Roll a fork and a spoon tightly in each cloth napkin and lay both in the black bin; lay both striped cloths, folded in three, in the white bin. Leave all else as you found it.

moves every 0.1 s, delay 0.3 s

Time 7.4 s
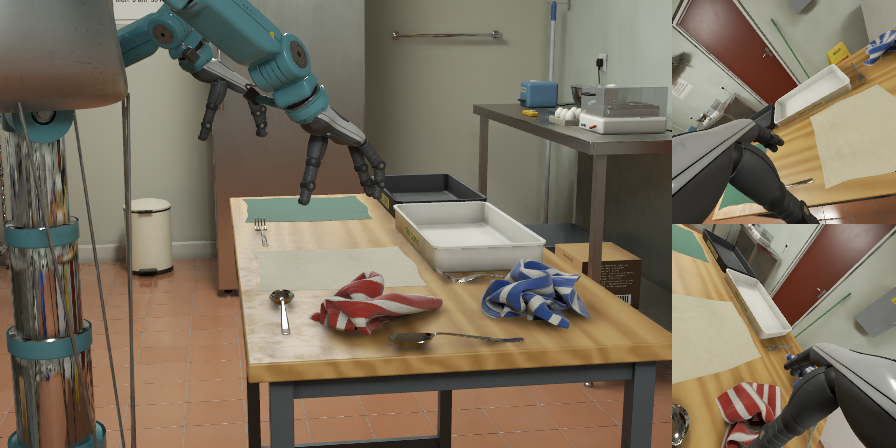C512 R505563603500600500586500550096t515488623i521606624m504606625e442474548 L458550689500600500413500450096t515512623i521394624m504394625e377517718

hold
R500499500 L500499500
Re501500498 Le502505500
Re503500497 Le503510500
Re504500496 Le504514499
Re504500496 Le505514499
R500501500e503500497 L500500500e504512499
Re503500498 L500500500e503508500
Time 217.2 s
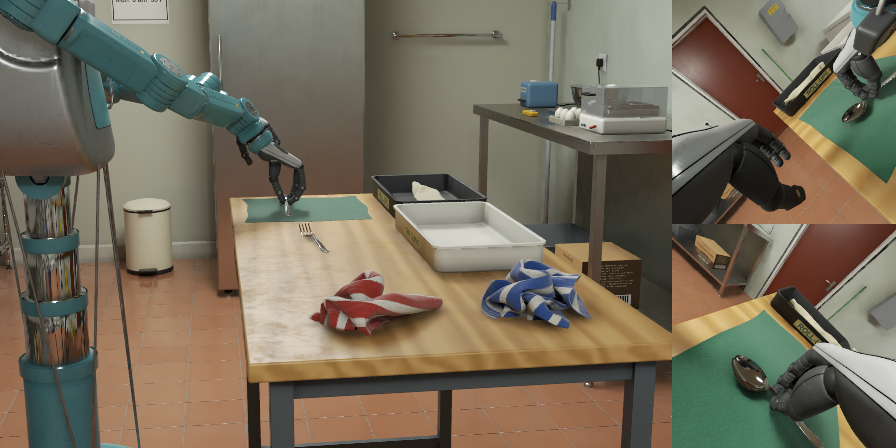C512 R477603806500600500600500509001t515538624i521554626m504555625e415531745 L458586857517598500402517502040t515481625i521426625m504426625e359538885

Rt500499500i500499500m500499500
Ri500501500m500501500
Rt500499500i500502500m500502500
Rt500499500i500503500m500503500
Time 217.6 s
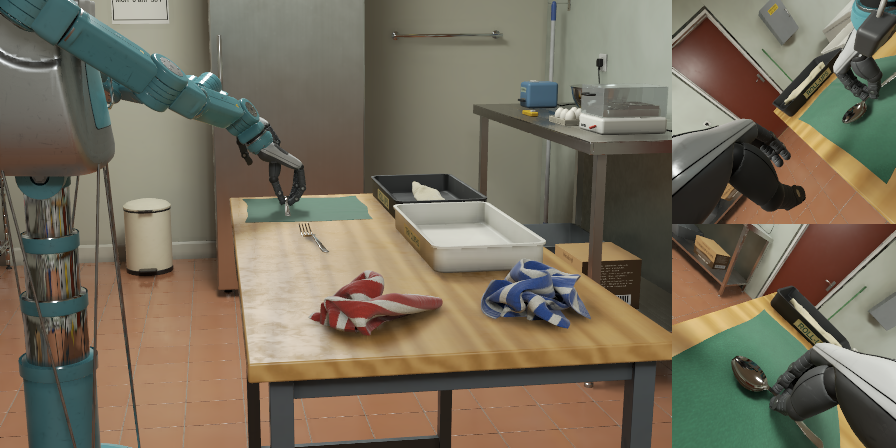C512 R477603806500600500600500509003t515537625i521555626m504555625e415531745 L458586857517598500402517502040t515481625i521426625m504426625e359538885

Rt500498500i500503500m500503500
Rt500492500i500509500m500508500
Ri500509500m500508500
hold
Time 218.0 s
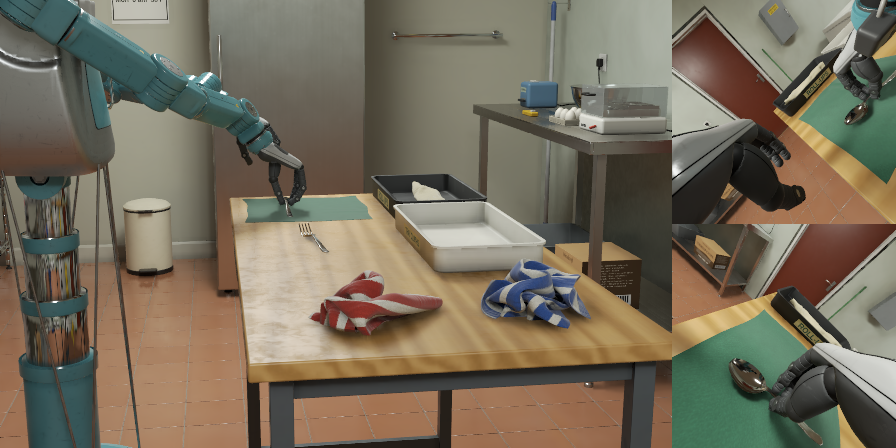C512 R477603806500600500600500509007t515535625i521557626m504558625e415531745 L458586857517598500402517502040t515481625i521426625m504426625e359538885

hold
hold
hold
hold
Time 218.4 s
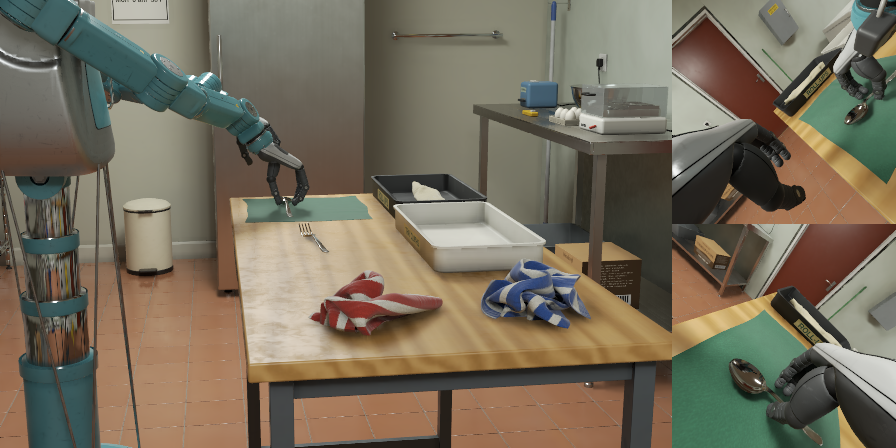C512 R477603806500600500600500509023t515528625i521566626m504566626e415531745 L458586857517598500402517502040t515481625i521426625m504426625e359538885

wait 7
R502488490500499500500t500498500i500501500m501501500
R505478479500498500500e521503459
R508477467500498500500m500501500e522502451
R508483461500498500500e517501451
R509488458500498500500
R509491456500498501500
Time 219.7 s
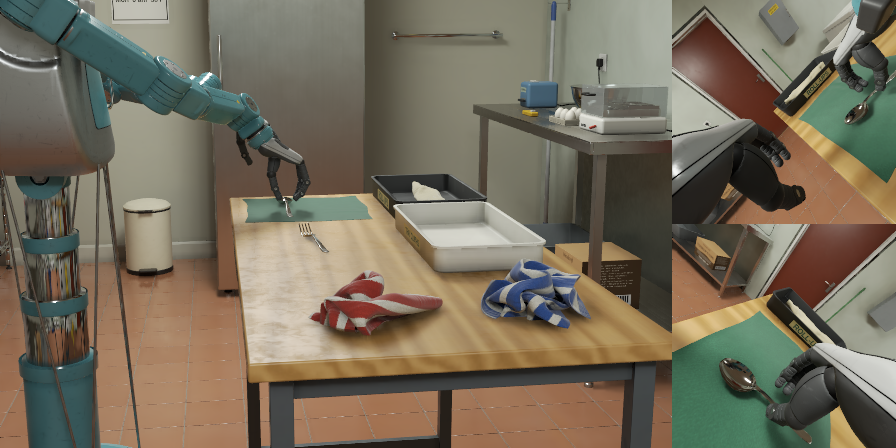C512 R478597800500600500599500511025t515527625i521567626m504567626e422532731 L458586857517598500402517502040t515481625i521426625m504426625e359538885

R510493454500497501500
R511495452
R511497452500498500500e502495456
R510498453500497500500
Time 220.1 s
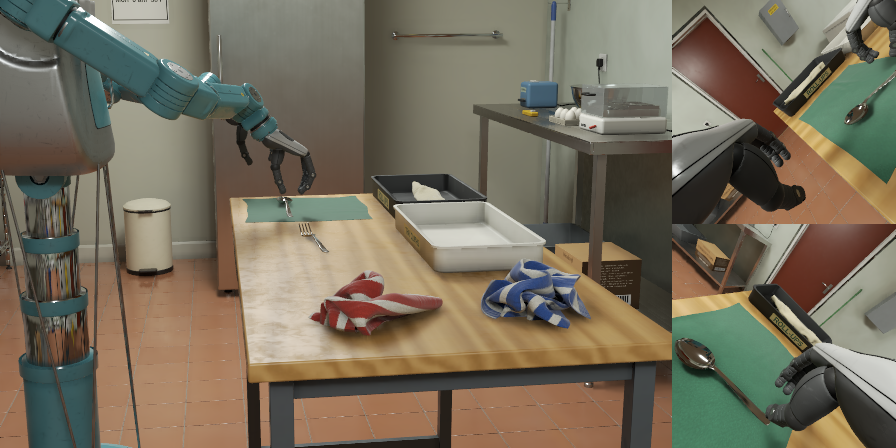C512 R482592782500600500599500514026t515526625i521567626m504567626e425532711 L458586857517598500402517502040t515481625i521426625m504426625e359538885

R510499453
R510500454500498501500
R510502455500498501500
R510503457500498500500
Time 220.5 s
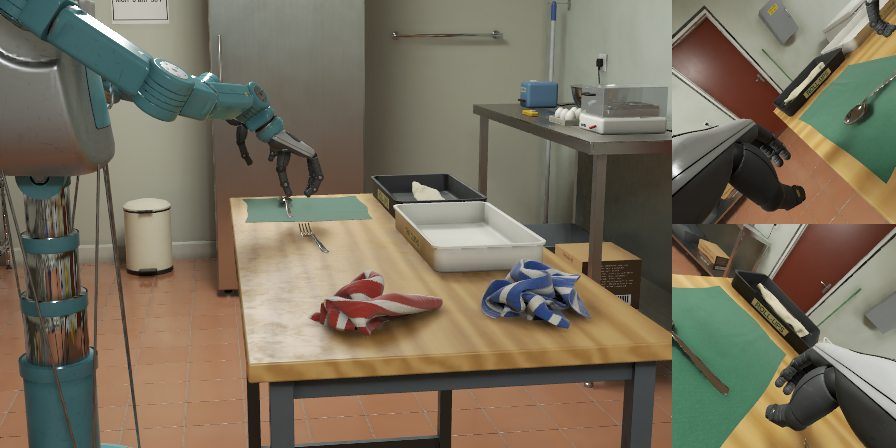C512 R486590762500600500598500518026t515526625i521567626m504567626e424530693 L458586857517598500402517502040t515481625i521426625m504426625e359538885

R509503459500498500500e494491473
R508504461500498500500e494490476
R508505464500498500500
R507507467
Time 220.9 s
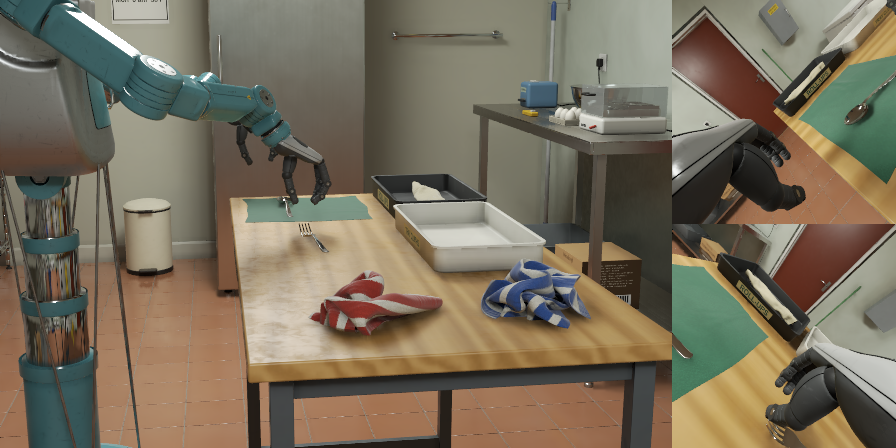C512 R490591743500600500598500520026t515526625i521567626m504567626e421528680 L458586857517598500402517502040t515481625i521426625m504426625e359538885

R506508471500499500500
R505508476
R504509481500499500500
R503509486500499500500
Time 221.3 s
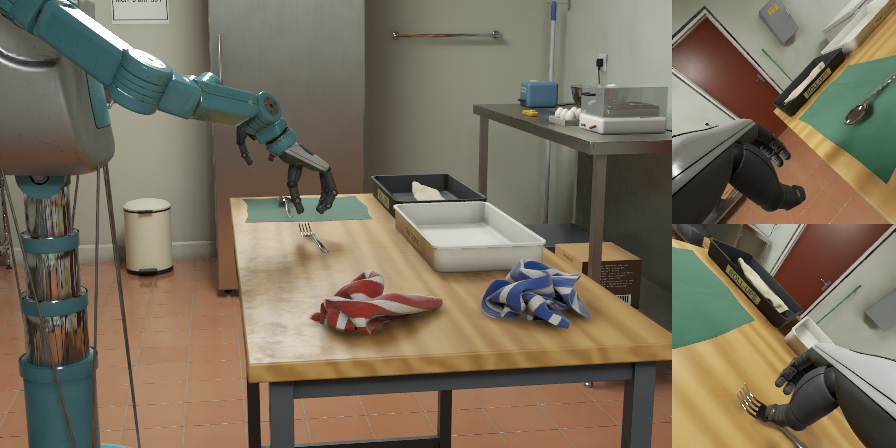C512 R493594728500600500597500523026t515526625i521567626m504567626e418525673 L458586857517598500402517502040t515481625i521426625m504426625e359538885

R502508491
R501506495
hold
hold
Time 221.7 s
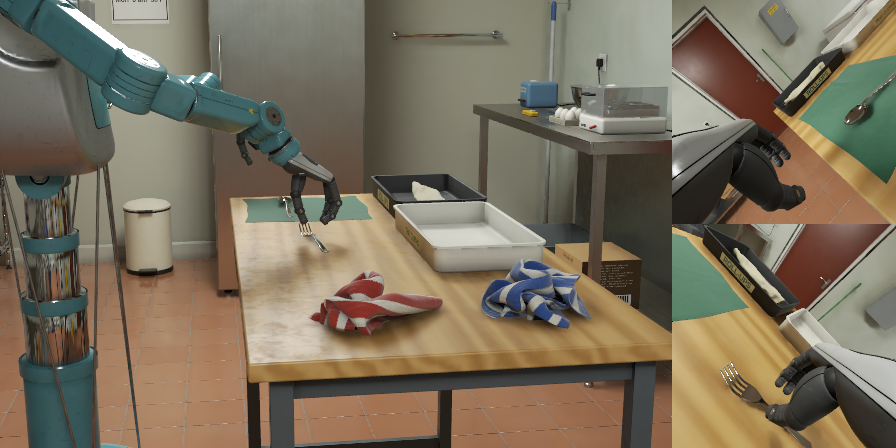C512 R494597721500600500597500524026t515526625i521567626m504567626e417525671 L458586857517598500402517502040t515481625i521426625m504426625e359538885

R500500501
hold
R500501500
R500506499
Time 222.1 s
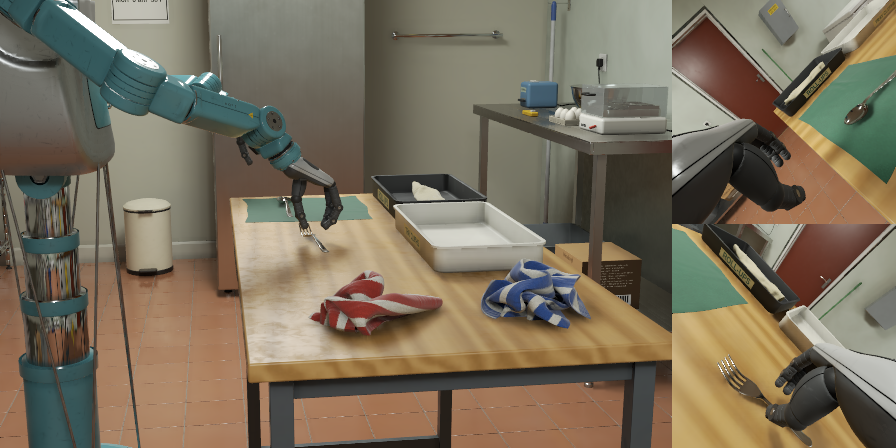C512 R494598720500600500597500524026t515526625i521567626m504567626e417526671 L458586857517598500402517502040t515481625i521426625m504426625e359538885

R500510499500499499500
R500513499
R500512499500500499500
R499510499
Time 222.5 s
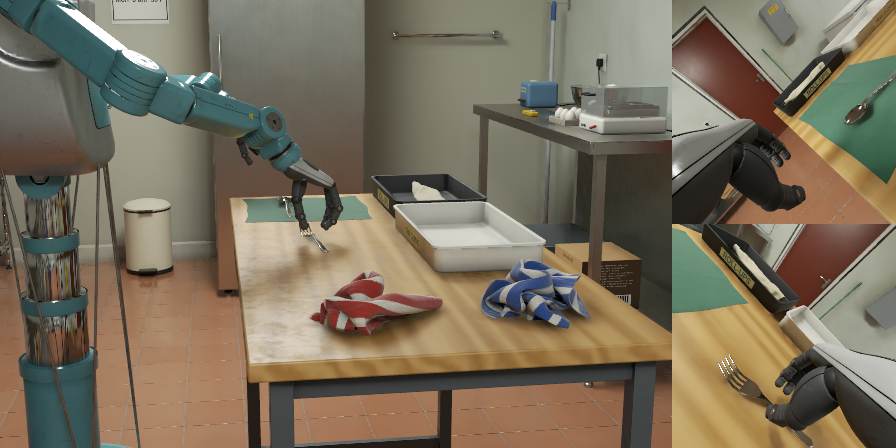C512 R494600720500600500597500524026t515526625i521567626m504567626e417527672 L458586857517598500402517502040t515481625i521426625m504426625e359538885

R500507500500500499500
hold
hold
Rt501501500
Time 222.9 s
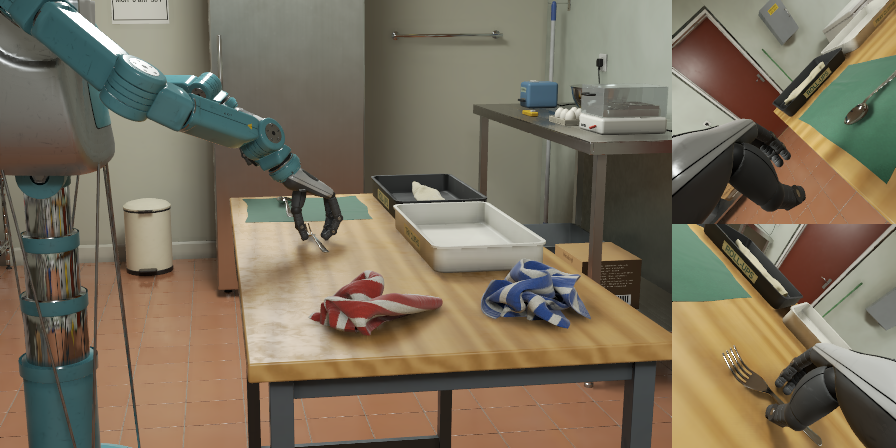C512 R494605719501600500597499525026t515526625i521567626m504567626e416529673 L458586857517598500402517502040t515481625i521426625m504426625e359538885

hold
Rt501505500i500495500m500497500
Rt501506500i500493500m500494500
Rt501507500i500492500
Rt500507499i500492499m500494499
Rt500507499i500492499m500494499
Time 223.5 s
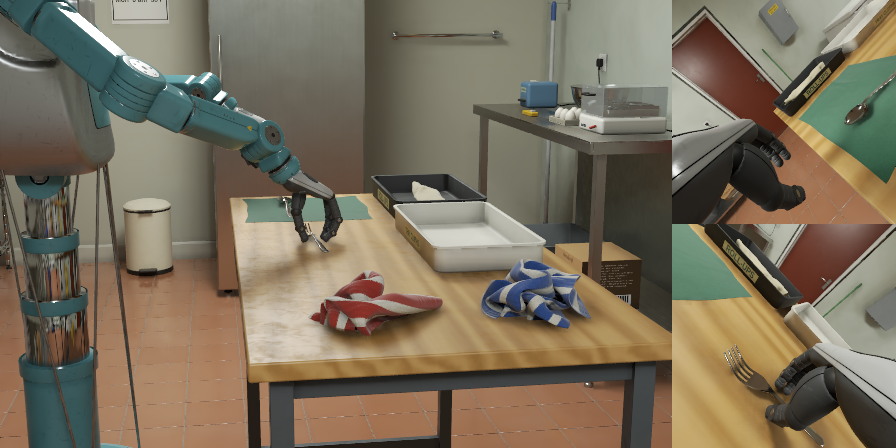C512 R494605719501600500597499525021t515528625i521563626m504564626e416529673 L458586857517598500402517502040t515481625i521426625m504426625e359538885

Rt500506500i500493500m500495500
Rt500505500i500495500m500496500
Rt500505499m500496500
R500502499t500501499m500495500
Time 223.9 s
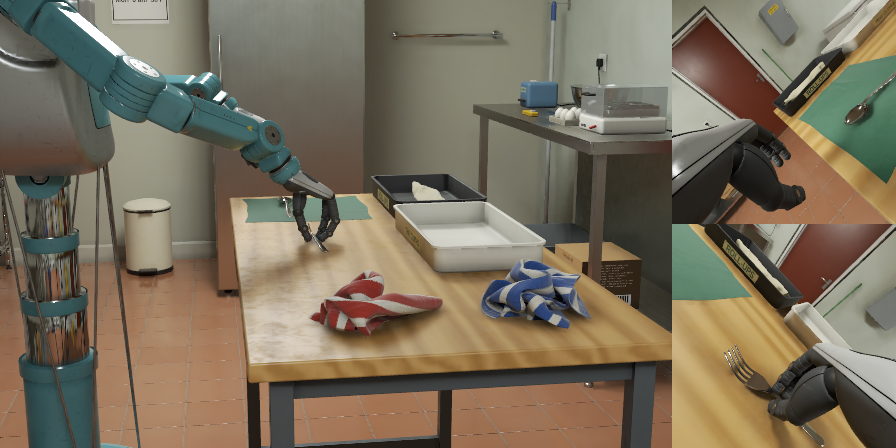C512 R495605719502600500597499525007t515534625i522554626m504557625e416529673 L458586857517598500402517502040t515481625i521426625m504426625e359538885

Rt500504499i499496499m501500500
Rt501508498i499494498m500500499
Rt501513496i499491496m500499498
Rt502515495i499490496m500497498
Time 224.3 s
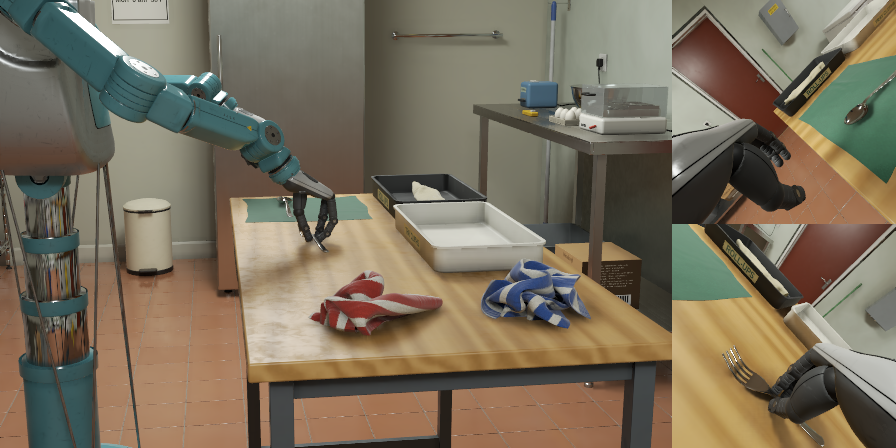C512 R495605719502600500597498525004t515534625i522553626m504554626e416529673 L458586857517598500402517502040t515481625i521426625m504426625e359538885

Rt502514496i499492497
hold
hold
R500498500
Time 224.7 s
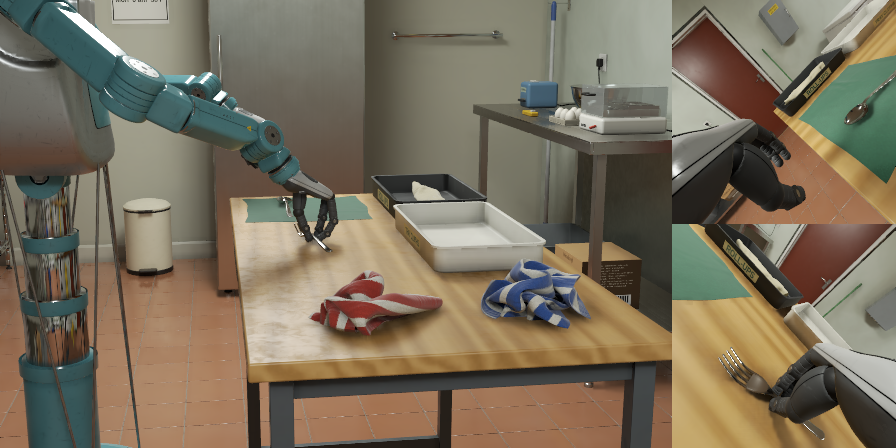C512 R494605719502600500597498525002t515536624i521551626m504555625e416529673 L458586857517598500402517502040t515481625i521426625m504426625e359538885

R500494501
R501490501
R500489502
R500490502
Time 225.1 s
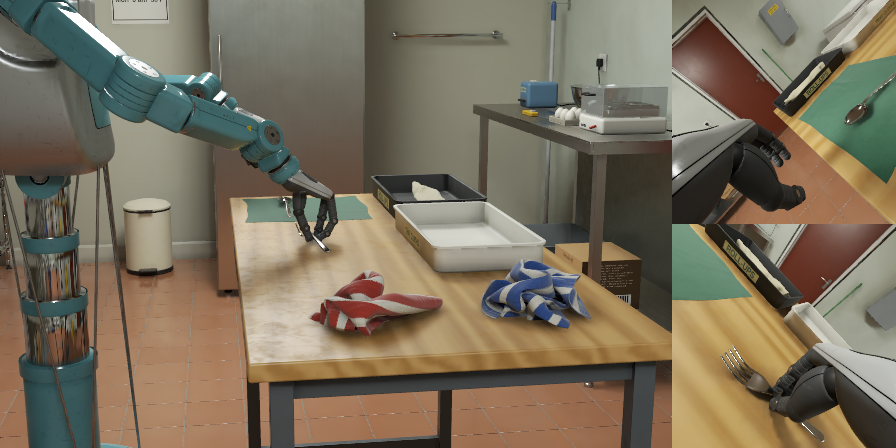C512 R494604719501600500597499525002t515536625i521552626m504555625e416529673 L459586857517598500402517502040t515481625i521426625m504426625e359538885

R500491502
hold
R500498500
Ri499492497
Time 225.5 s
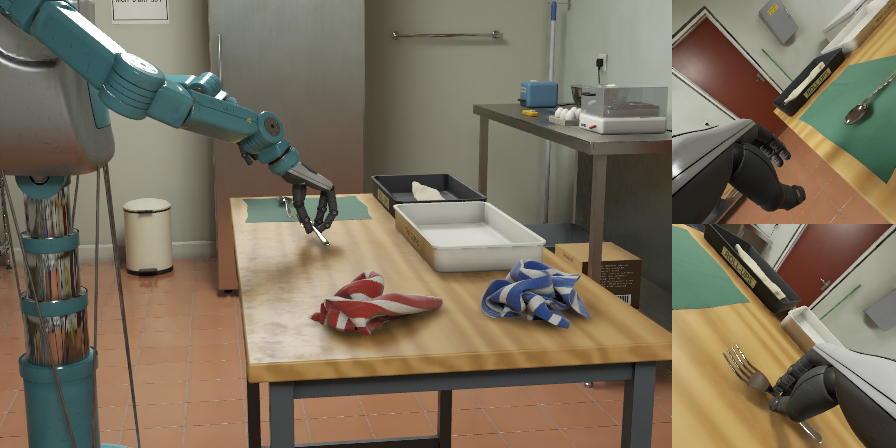C512 R494600720502600500597498525001t515537624i521551626m504555625e416527671 L458586857517598500402517502040t515481625i521426625m504426625e359538885

Rm500499500
B500501500
Rt502507498m500499500 B499509500
B497524501
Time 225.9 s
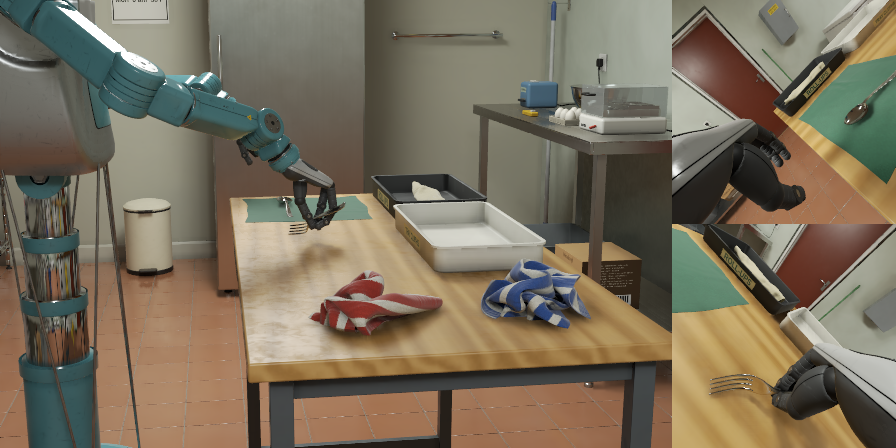C512 R494599720502600500597498525000t514543623i521549625m504552624e416527671 L458586857517598500402517502040t515481625i521426625m504426625e359538885

Rm500499500 B496539501
Rt503508497i499492497 B495547501
Rm500498500 B495546501
B496537501
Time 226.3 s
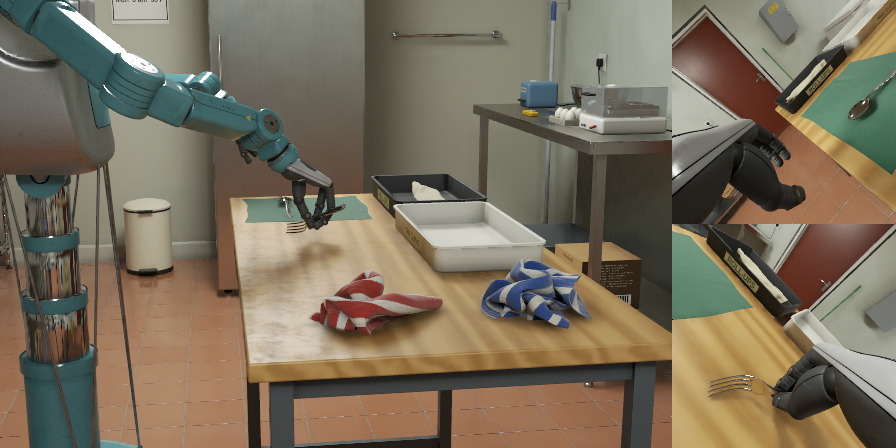C512 R493599729502600500597498525000t513542623i521549625m504552624e415527680 L456585866517599500402517502040t515481625i521426625m504426625e356538894

B498521500
Rt503508497i500492497
hold
hold
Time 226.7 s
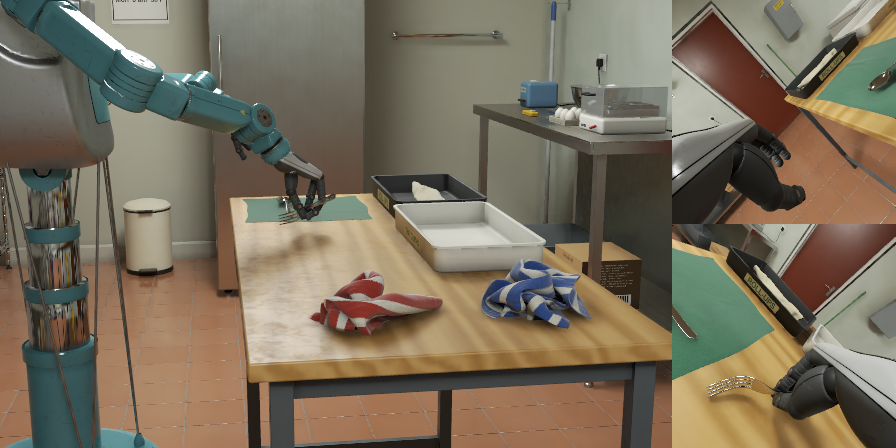C512 R489599746502600500597498525000t514543623i520549625m504551624e411527696 L452586883517598499402517502040t515481625i521426625m504426625e352538910

hold
Rt503509497i499492497
hold
Rm500498499
